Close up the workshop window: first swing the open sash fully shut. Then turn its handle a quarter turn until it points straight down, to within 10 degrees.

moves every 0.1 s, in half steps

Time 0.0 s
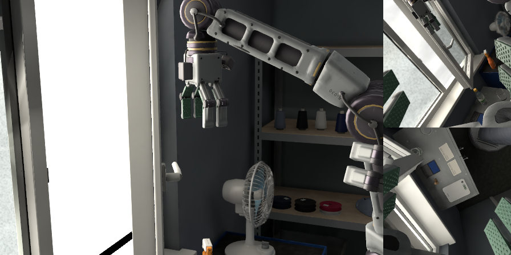C511 R506545507500600501536500407112e590536479 L563542398463507593589531533112e593632311

R504498500 L503498501
R507498503498500501500
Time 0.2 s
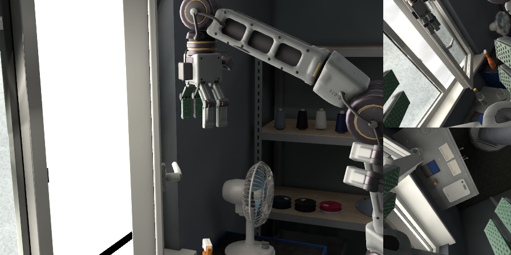C511 R506545507500600501536500407112e590536479 L563542398463507593589531533112e593632311

R512498509495498503500e503500498
R524498520491494508500e515498493
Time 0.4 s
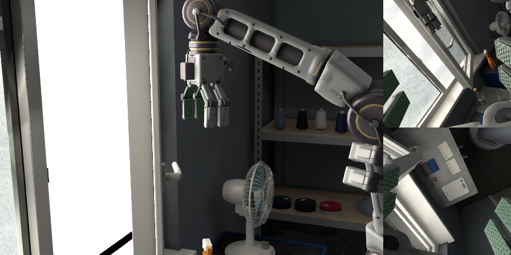C511 R507545508499600498537499407112e591536479 L562542398463507593589531533112e593632311

R536498532487490513493e523498484
R544500541484488519500e522500475
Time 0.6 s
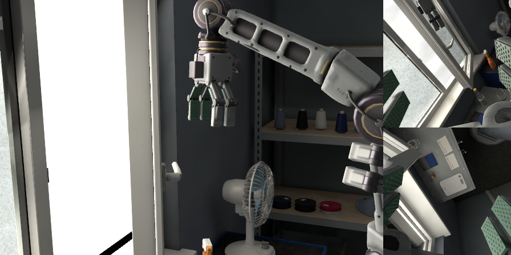C511 R511546512493599492542496409105e594535477 L562542398463507593589531533112e593632311

R545502550484484524492e517502473
R541506555486482527500e512504478
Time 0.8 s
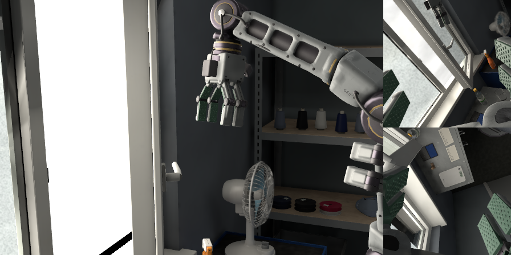C511 R516546518484598485548494412097e597536474 L563542398463507593589531533112e593632311

R533512557491480527493e508502486
R524516558495480526500e504500491
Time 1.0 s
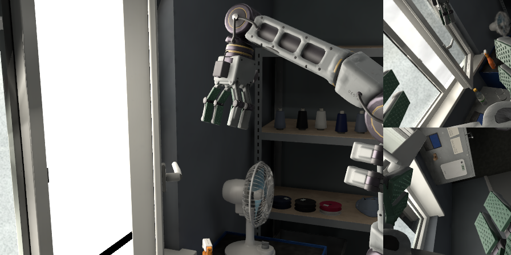C511 R519548524476595480555497417091e599536472 L563542398463507593589531533112e593632311

R514518557501480528494e500500496
R509520556505480527500e499500498
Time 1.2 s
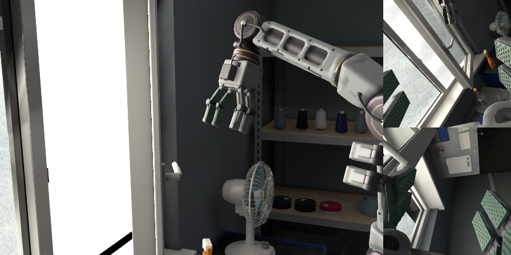C511 R520551530467592478561503421084e600536472 L562542398463507593589531533112e593632311

R504522556510482527493e498500501 L504498500
R500524554514482527500e491502496
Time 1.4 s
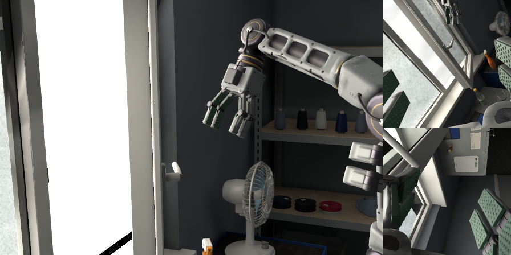C511 R520553537459589479566513426077e600535472 L563542398463507593589531533112e593632311

R495524550516482526493e479506489
R492524547519482523500e474506488
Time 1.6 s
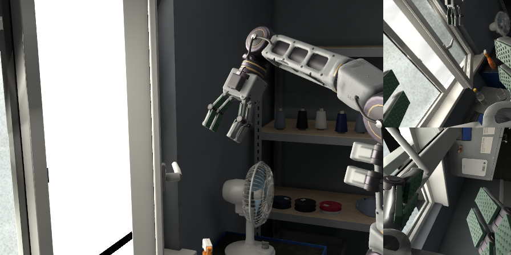C511 R519556542452586481569524432070e598536472 L563542398463507593589531533112e593632311

R489524547522482524494e475506490
R491524543524484523500e478506490
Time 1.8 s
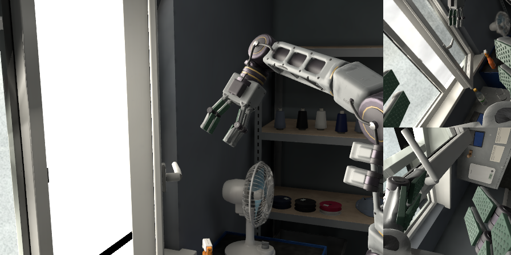C511 R517559547446583485571535440063e596536471 L563542398463507593589531533112e593632311

R496524543524484520493e479508489
R499524540524484520500e479506492
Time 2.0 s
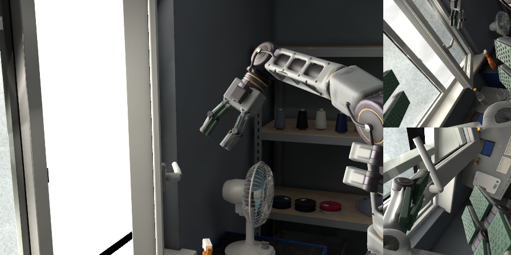C511 R517562552441580488572546448056e594537470 L562542398463507593589531533112e593632311

R500522538524484520500e481506493
R502522534524484520500e481506493
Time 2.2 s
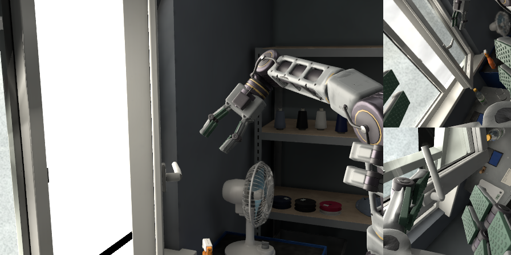C511 R516565556435576491571556457056e592537469 L563542398463507593589531533112e593632311

R503520528520486521500e481506493
R505516523517488520500e481506493
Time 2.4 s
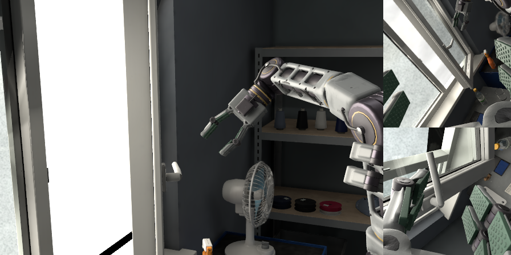C511 R516568559430571493568564465056e591538469 L563542398463507593589531533112e593632311

R505514516515490517500e477508493
R505510511512492512500e478508495
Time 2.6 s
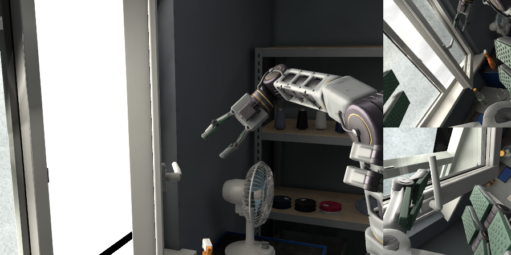C511 R516569561426567494566570471056e589539468 L563542398463507593589531533112e593632311

R505504509509496506500e479506496
R505500504505498504500e486504497
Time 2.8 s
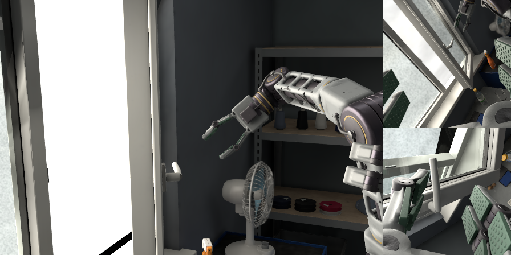C511 R517570561425566495565572474056e587539468 L563542398463507593589531533112e593632311

Re492502498
hold
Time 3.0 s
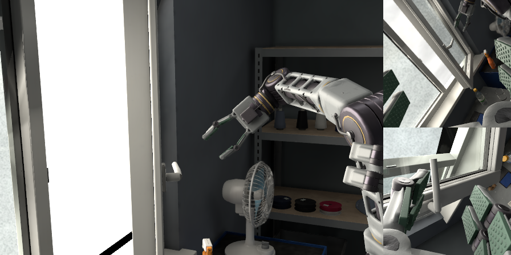C511 R517570561425565495564572474056e586539468 L563542398463507593589531533112e593632311

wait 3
R503496498
R506494499
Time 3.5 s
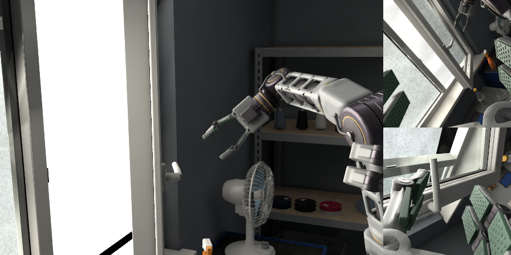C511 R517570561425566495564572474056e586539468 L563542398463507593589531533112e593632311

hold
hold
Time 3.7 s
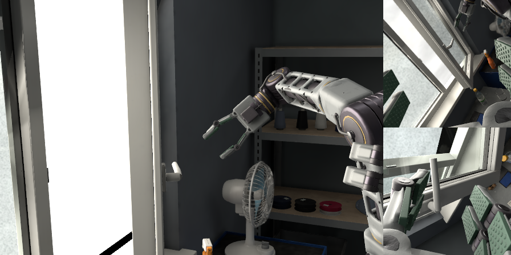C511 R517570561425566495564572474056e586539468 L563542398463507593589531533112e593632311

hold
R494500499501496502500e487506498
R483504496508492505497e476510496
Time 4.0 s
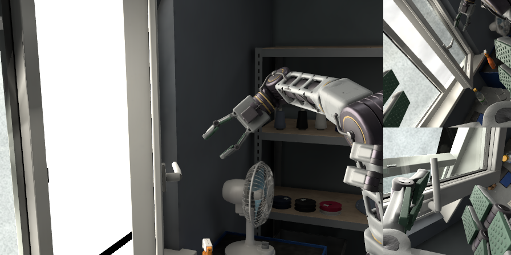C511 R516570561424565494564572475056e585540468 L563542398463507593589531533112e593632311

R465514493514488508500e457518491
R450522491519482512500e444524490
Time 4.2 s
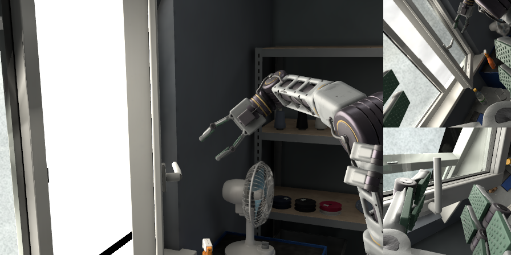C511 R513571561423563494563575482053e581541467 L563542398463507593589531533112e593632311

R440532490519480512500e452522494
R436536492519482512497
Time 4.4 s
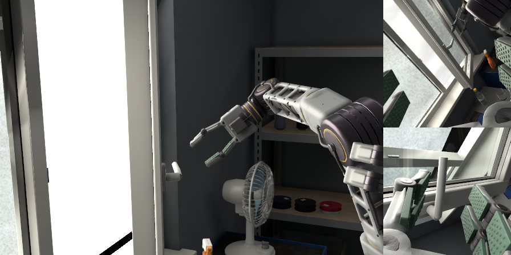C511 R506575559421561492561579493053e576544467 L562542398463507593589531533112e593632311

R442534493516488511500
R452530494511492507500
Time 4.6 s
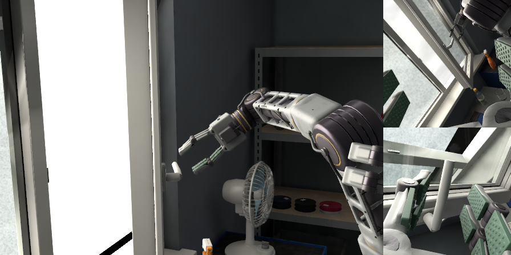C511 R498580559419558492558581501050e573545467 L562542398463507593589531533112e593632311

R461524494508496505497
R469520496504498502460
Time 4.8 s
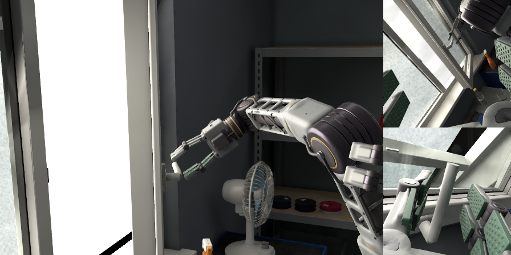C511 R493583558418557492557582505047e571546467 L563542398463507593589531533112e593632311

R481512495501498502460
R491506496501500502461
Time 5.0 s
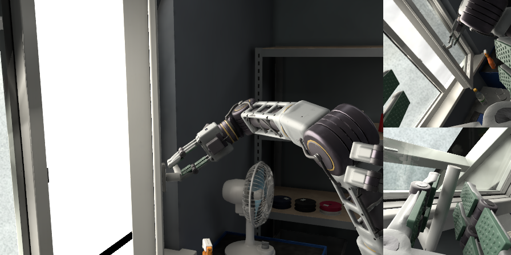C511 R490585558418557491556582505021e570547468 L563542398463507593589531533112e593632311

R499502498500500500500
hold
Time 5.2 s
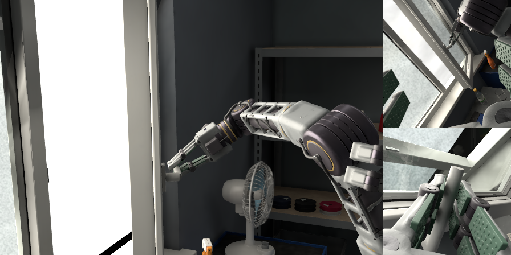C511 R490584558418556492556583506016e569547468 L563542398463507593589531533112e593632311

hold
hold
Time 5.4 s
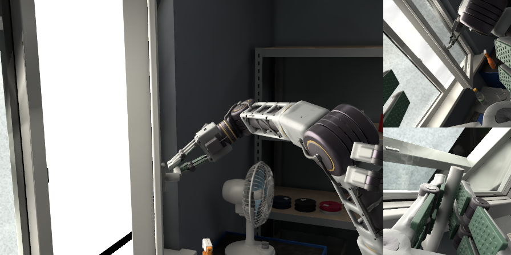C511 R490584558418556492556583506016e569547468 L563542398463507593589531533112e593632311

R491504496497504499500
R475504494497508499500
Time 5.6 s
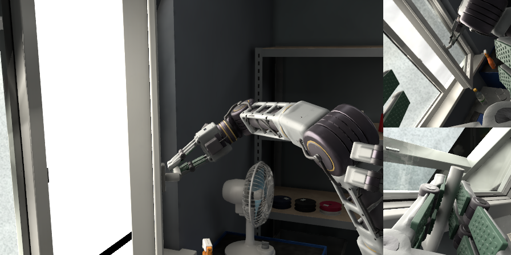C511 R489584558418556492556583506016e569547467 L563542398463507593589531533112e593632311

R455504492497514499500
R438504491497518499500
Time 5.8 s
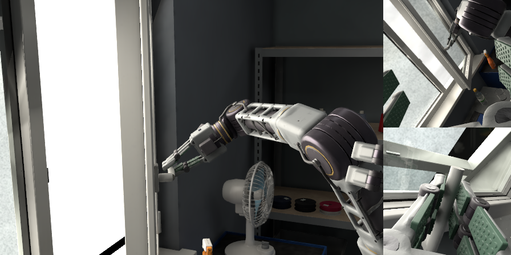C511 R485584557417556496556583504016e567549465 L563542398463507593589531533112e593632311

R428504493497520499500e470526478
R424504495497520499500e468528482
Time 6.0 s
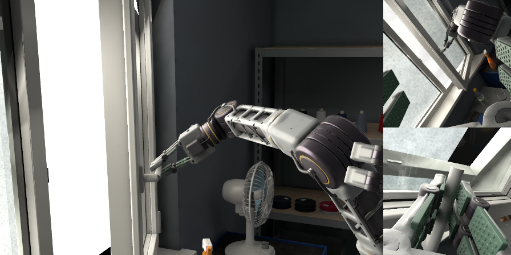C511 R477584556417556502556583499016e564552463 L563542398463507593589531533112e593632311

R425504499497520499500e462530488
R427504503497520499500e461534494
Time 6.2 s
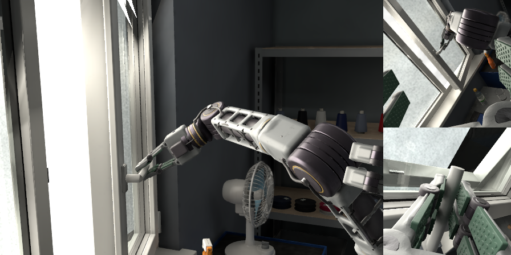C511 R468584556418556509556583495016e560555461 L562542398463507593589531533112e593632311

R428504505497520499500e460534499
R425506508497520499500
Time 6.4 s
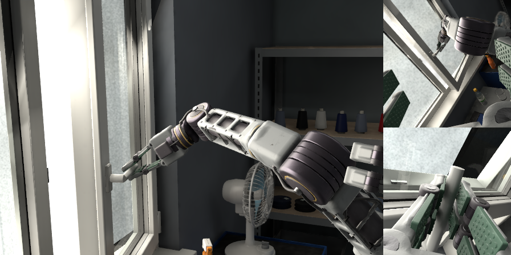C511 R459584556419556515555583491016e556559460 L563542398463507593589531533112e593632311

R426506513497520499500
R427506515497520499500
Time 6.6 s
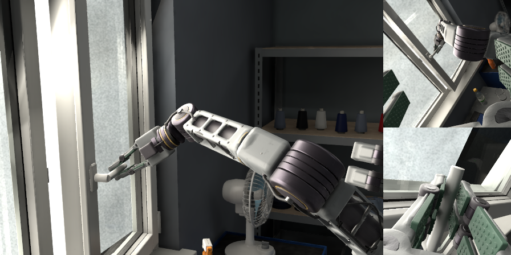C511 R451584557420556522554583487016e552562461 L563542398463507593589531533112e593632311

R433506518497518499500
R444506516497516499500
